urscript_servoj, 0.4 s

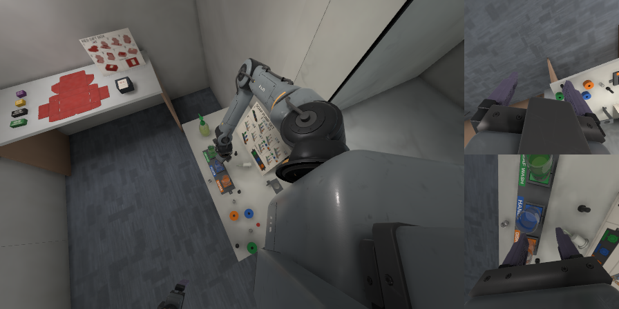R joints 54 62 -120 94 -25 -22 -35, 286 -409 159, 7 -2 -100, -53 -85 -2, 56. L joints -20 2 -3 122 3 -102 1, 315 235 314, 0 0 -100, 0 -100 0, 94. Torso joints 763. Base. Head -80 66. Camera 170 -59 1072, 7 -40 -91, -98 -18 0
servoj([0.9445, 1.0881, -2.0870, 1.6385, -0.4340, -0.3850, -0.6023]) # right
rq_move(104) # right
servoj([-0.3421, 0.0306, -0.0568, 2.1315, 0.0478, -1.7886, 0.0172]) # left
rq_move(0) # left
set_torso([0.763])
set_base([0.000, 0.000, 0.0000])
set_head([-1.3942, 1.1529])

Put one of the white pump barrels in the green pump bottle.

servoj([0.8741, 1.1164, -2.1739, 1.6251, -0.2797, -0.3591, -0.9545]) # right
rq_move(125) # right
servoj([-0.3420, 0.0316, -0.0579, 2.1344, 0.0477, -1.7916, 0.0187]) # left
set_torso([0.761])
set_head([-1.3924, 1.1528])
